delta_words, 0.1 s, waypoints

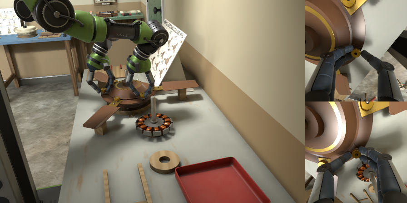R -57 435 944, 5 100 0, 99 -5 -9, 17, tips 0 -20 144, 12 14 147, -12 15 147. L -219 438 1005, 5 100 2, -89 5 -46, 18, tips 0 20 146, 12 -15 147, -12 -15 147. Base. Camera 526, -2 45 89, 100 4 0

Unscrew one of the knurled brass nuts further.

R up 5 cw 51 open 1t500501500i500500499m500502500 L near 1 ccw 34 close 18t500487495i500510496m500509497 B500500500
